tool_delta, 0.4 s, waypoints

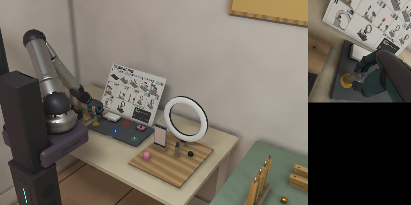R -323 968 1627, 0 100 -1, 74 0 67, 17, tips 14 29 124, 24 61 126, 6 60 124, -10 41 58, -21 40 52. Base. Camera 1781, 1 47 88, 100 -2 0

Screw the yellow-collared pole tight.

R502499498500501598486t502520494i498490497m499494497r499501499l500501499 B500500500
